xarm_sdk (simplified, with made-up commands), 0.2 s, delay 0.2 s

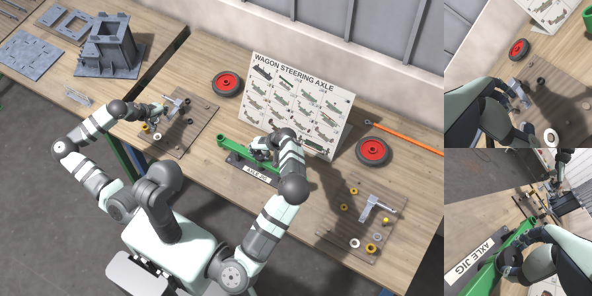R 521 -5 103, 0 1 -100, -9 100 1, 33, tips 12 18 104, 21 62 105, 6 66 106, -9 34 51. L 452 401 124, -1 0 -100, -100 -1 1, 33, tips 13 -8 92, 13 -70 93, 5 -37 62, -8 -34 55. Base. Camera -228 -553 1743, 37 36 -86, 55 -83 -11
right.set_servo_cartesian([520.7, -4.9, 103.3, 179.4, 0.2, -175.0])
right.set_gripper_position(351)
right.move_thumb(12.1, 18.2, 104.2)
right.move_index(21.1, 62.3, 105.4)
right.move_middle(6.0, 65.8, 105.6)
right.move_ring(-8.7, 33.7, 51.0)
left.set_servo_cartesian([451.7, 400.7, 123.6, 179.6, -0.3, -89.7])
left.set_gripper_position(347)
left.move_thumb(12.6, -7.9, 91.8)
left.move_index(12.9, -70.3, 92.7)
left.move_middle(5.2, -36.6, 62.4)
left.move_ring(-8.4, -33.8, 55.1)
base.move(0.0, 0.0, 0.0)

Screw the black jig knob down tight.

right.set_servo_cartesian([522.9, -6.1, 104.6, 179.3, 0.3, -180.5])
right.set_gripper_position(193)
right.move_thumb(15.1, 35.2, 100.3)
right.move_index(19.0, 51.4, 103.4)
right.move_middle(5.4, 54.1, 102.6)
right.move_ring(-8.8, 34.7, 48.5)
left.set_servo_cartesian([452.3, 400.9, 123.3, 179.6, -0.2, -89.7])
left.set_gripper_position(353)
left.move_thumb(12.6, -7.8, 91.9)
left.move_index(12.5, -70.1, 92.5)
left.move_middle(5.1, -37.0, 62.2)
left.move_ring(-8.4, -33.8, 55.2)
base.move(0.1, 0.1, 0.0)
